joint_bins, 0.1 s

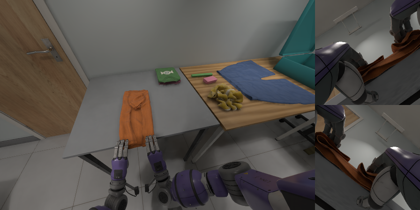R joints 49 21 -98 77 -99 -97 118, 406 -22 766, 99 5 -14, 13 13 98, 42, tips 15 19 125, 21 76 126, 4 75 125, -13 76 122. L joints 19 25 -48 81 -138 -69 143, 409 96 765, 98 -13 -14, -12 14 -98, 42, tips 15 -18 125, 21 -76 126, 4 -76 125, -13 -76 122. Torso joints 403. Base. Head -11 47. Camera 174 -16 1283, 67 -14 -73, -20 -98 0

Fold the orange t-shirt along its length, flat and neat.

130 129 124 131 132 127 126 108 128 128 128 128 128 128 128 128 128 128 126 128 126 129 128 131 130 130 128 109 128 128 128 128 128 128 129 127 128 128 129 128 128 128 128 128 128 128
